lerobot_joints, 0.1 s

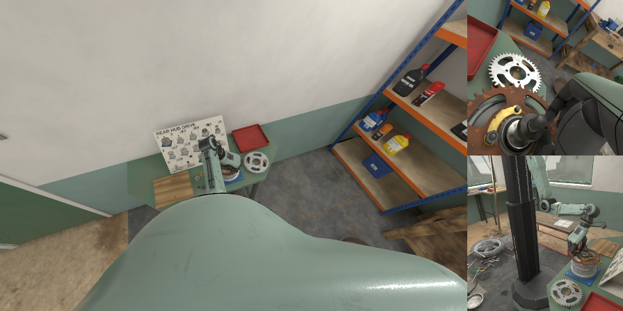R joints 1 14 88 -32 -107 96, 545 -112 143, 2 9 -100, -26 -96 -9, 1, tips 22 40 129, 24 68 131, 8 53 89, -13 48 79. Torso joints 826. Base. Head -14 58. Camera 97 -17 993, 52 -13 -85, -24 -97 0
{"j1.pos": 1.0, "j2.pos": 13.5, "j3.pos": 87.5, "j4.pos": -32.3, "j5.pos": -107.0, "j6.pos": 95.8, "grip.pos": 1, "thumb_x.pos": 22.0, "thumb_y.pos": 39.6, "thumb_z.pos": 128.7, "index_x.pos": 24.4, "index_y.pos": 67.5, "index_z.pos": 131.3, "middle_x.pos": 7.8, "middle_y.pos": 52.6, "middle_z.pos": 89.5, "ring_x.pos": -13.3, "ring_y.pos": 48.3, "ring_z.pos": 79.4, "t1.pos": 826.4, "forward.pos": 0.0, "left.pos": 0.0, "turn_left.pos": 0.0, "pan.pos": -13.9, "tilt.pos": 57.7}

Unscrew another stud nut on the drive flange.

{"j1.pos": 1.5, "j2.pos": 9.3, "j3.pos": 93.2, "j4.pos": -32.4, "j5.pos": -99.4, "j6.pos": 81.3, "grip.pos": 0, "thumb_x.pos": 23.0, "thumb_y.pos": 46.8, "thumb_z.pos": 125.7, "index_x.pos": 25.4, "index_y.pos": 63.2, "index_z.pos": 127.6, "middle_x.pos": 7.8, "middle_y.pos": 52.6, "middle_z.pos": 86.0, "ring_x.pos": -13.3, "ring_y.pos": 48.3, "ring_z.pos": 76.4, "t1.pos": 826.4, "forward.pos": 0.0, "left.pos": 0.0, "turn_left.pos": 0.0, "pan.pos": -13.9, "tilt.pos": 57.7}
